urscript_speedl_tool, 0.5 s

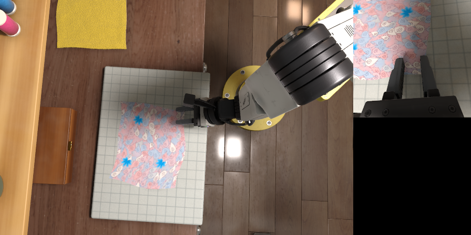R 17 840 103, -78 62 -3, 0 5 100, 23. Camera 896, 1 99 12, 100 -1 0

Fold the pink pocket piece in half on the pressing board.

speedl(in_tool([-0.031, 0.017, 0.035, -0.03, -0.04, -0.01]), a=5)
rq_move(169)
